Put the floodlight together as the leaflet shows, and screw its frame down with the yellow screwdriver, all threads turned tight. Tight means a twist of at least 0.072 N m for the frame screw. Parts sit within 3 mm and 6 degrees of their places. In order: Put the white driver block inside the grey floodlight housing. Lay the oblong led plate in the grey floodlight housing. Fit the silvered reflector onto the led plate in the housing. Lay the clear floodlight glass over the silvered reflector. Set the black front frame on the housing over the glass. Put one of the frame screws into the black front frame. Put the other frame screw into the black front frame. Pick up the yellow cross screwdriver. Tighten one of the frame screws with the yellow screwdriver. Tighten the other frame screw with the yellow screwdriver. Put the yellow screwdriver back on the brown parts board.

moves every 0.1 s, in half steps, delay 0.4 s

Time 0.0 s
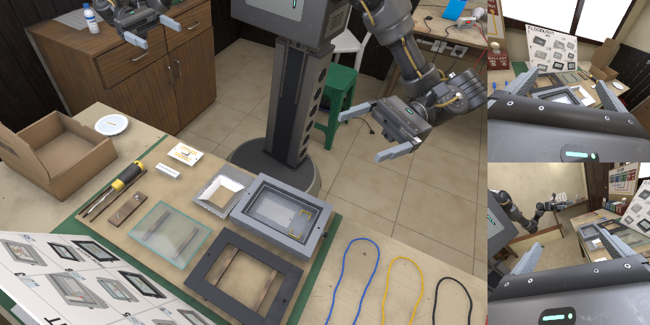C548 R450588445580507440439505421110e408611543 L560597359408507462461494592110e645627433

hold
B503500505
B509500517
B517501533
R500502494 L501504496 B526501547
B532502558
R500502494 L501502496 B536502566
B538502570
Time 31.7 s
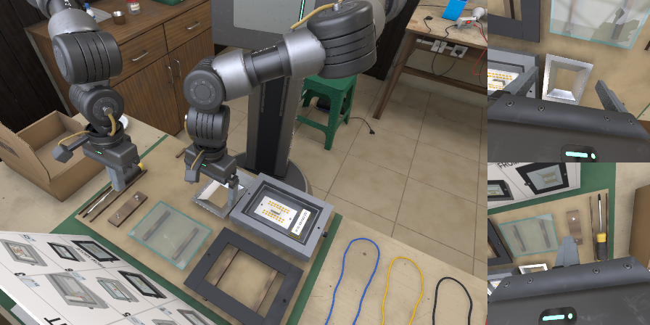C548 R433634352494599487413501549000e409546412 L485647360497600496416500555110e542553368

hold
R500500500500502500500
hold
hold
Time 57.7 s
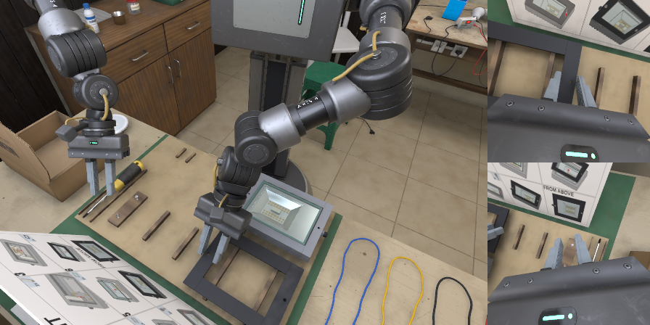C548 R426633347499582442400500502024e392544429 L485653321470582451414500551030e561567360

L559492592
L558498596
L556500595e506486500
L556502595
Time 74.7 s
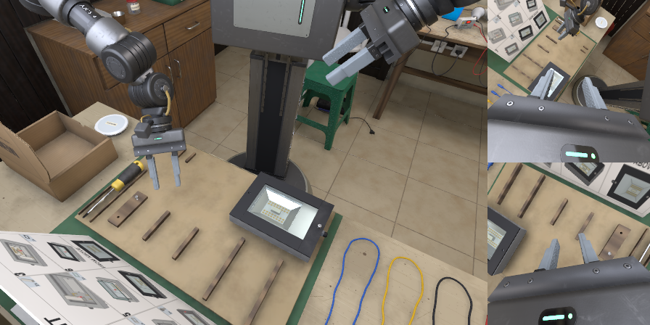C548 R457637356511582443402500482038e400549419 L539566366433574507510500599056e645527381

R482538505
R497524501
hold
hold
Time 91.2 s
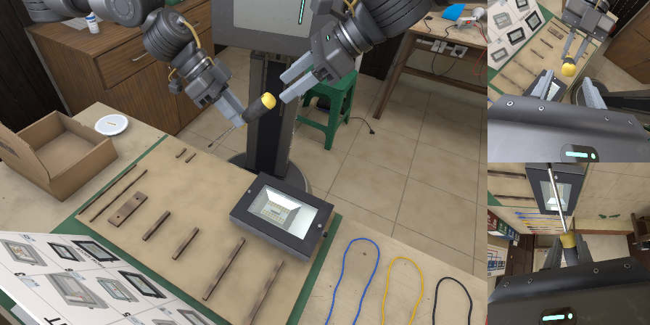C548 R504600372567569473524514596027e401554417 L521579371433574507510500599056e631530370

L463544505
L475530505
L487514502
hold
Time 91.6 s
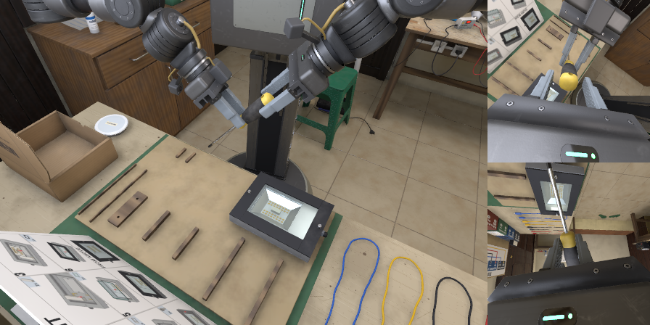C548 R504600372567569473524514596027e401554417 L512590372434574506509500600056e622533365

hold
hold
L502500501500500500460
L502500501500500500460
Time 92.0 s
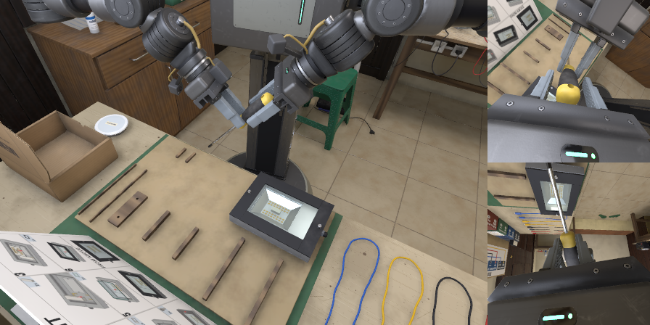C548 R504600372567569473524514596027e401554417 L507595372434575506509500600056e615537362

L500500500500500500460
L500500500500500500460
L500500500500500500463
hold
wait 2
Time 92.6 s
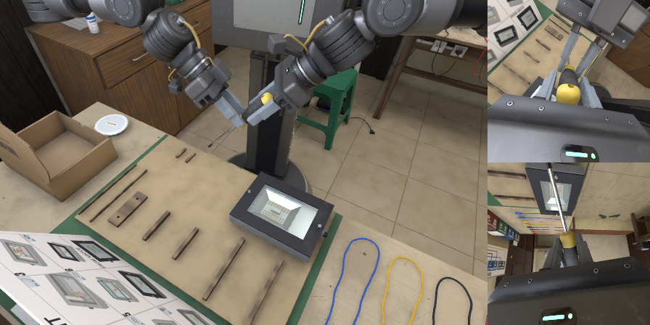C548 R504600372567569473524514596027e401554417 L507595372433574506509500600037e615537362

R500500500500502500517
hold
hold
R500500500500500500500
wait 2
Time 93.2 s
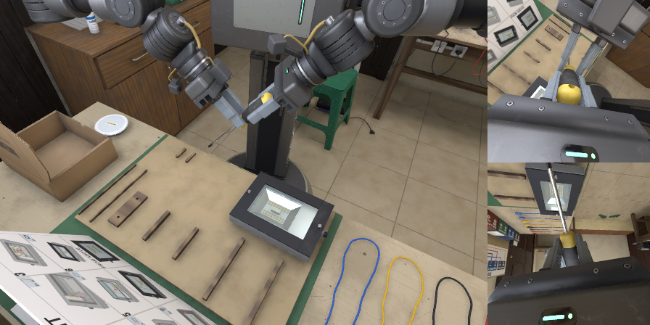C548 R504600372566569473525514596028e401554417 L507595372434574506509500600032e615537362

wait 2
R490490505
R481478509
R464462516
R451452522
R433450527
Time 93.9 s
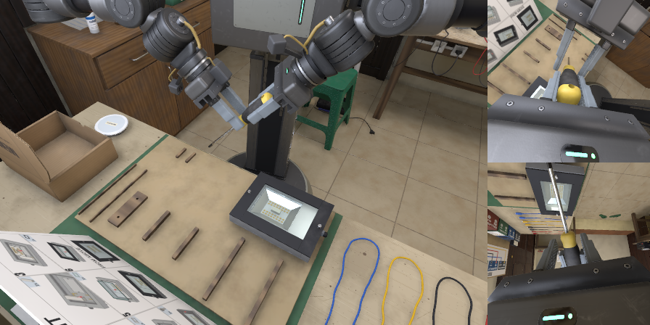C548 R504600372566569473525514596044e401554417 L507595372434575506509500600032e615537362

R419458531 L500498500500498500500
R408474532 L499498497507488498500
R404490531 L499500496515474492500
R409498528e450500581 L500502494527456487500
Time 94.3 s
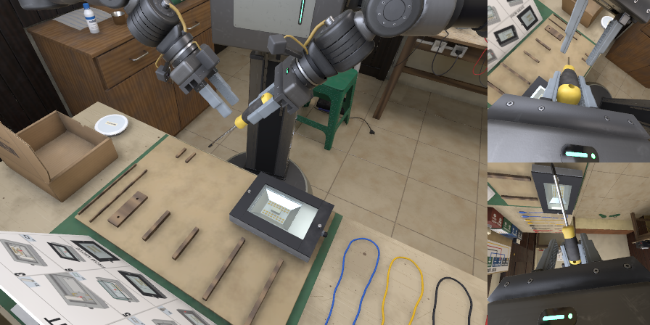C548 R496592375566569472525514596044e396551422 L507595372434574506509500600032e615537362

R421500524 L501502490535440482500
R444500518 L502502488542426480500
R463502511 L502504486544420478500e451458503
R481500507 L502504486544416478500
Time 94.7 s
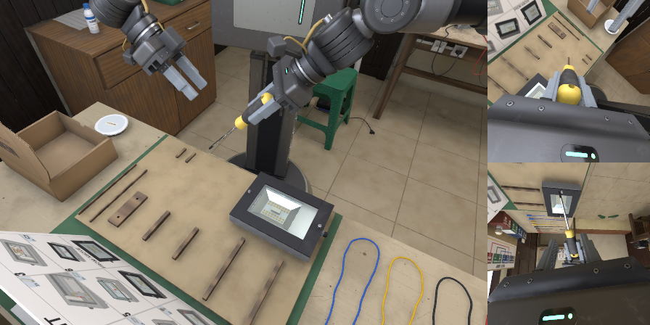C548 R478588381566569472525514596044e385549437 L507595371435576503497493600032e614536362

L504504487544414478500
L504504489542414480500
L501506490539414481500
L501508490535412482500
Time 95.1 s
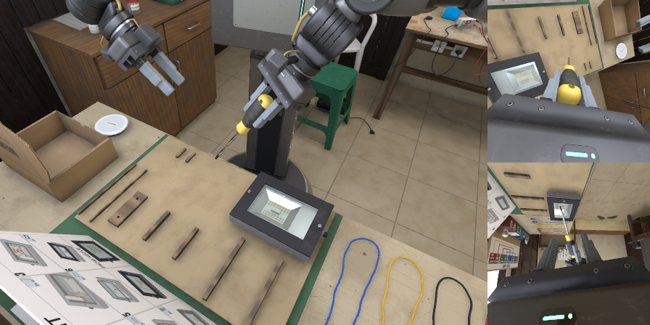C548 R467588385567569472525514596044e379549448 L507596369446584497448470580032e606530362

L501508490533410481500e446482504
L501508490531408482500e448484505
R500500500 L501508490527408481500e444488506
L502512488522408482500e441478513
